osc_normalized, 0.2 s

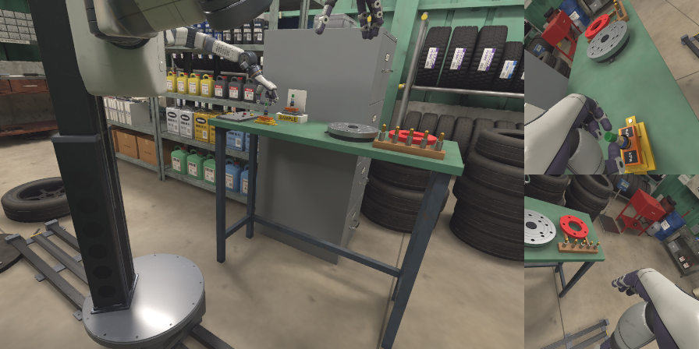R 556 -286 1214, 0 0 -100, 100 0 0, 96, tips 15 -12 123, 21 106 124, 4 106 125, -13 107 122, -28 104 102. L 538 327 961, -1 0 -100, -88 48 1, 9, tips 18 -30 106, 18 -64 108, 6 -43 74, -10 -40 66, -22 -39 60. Base. Camera 230 -903 1129, 22 90 -38, 97 -22 5

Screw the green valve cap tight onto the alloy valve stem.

[0.000, 0.000, 0.000, 0.000, 0.000, 0.000, -1.00, 0.000, 0.000, 0.000, 0.000, 0.000, 0.000, 0.000, 0.000, 0.000, 0.000, 0.000, 0.000, 0.000, 0.000, 0.000, 0.003, 0.004, 0.003, 0.001, 0.004, 0.418, 0.82, 0.000, 0.000, 0.000, 0.000, 0.000, 0.000, 0.000, 0.000, 0.000, 0.000, 0.000, 0.000, 0.000, 0.000, 0.000, 0.000, 0.000, 0.000]
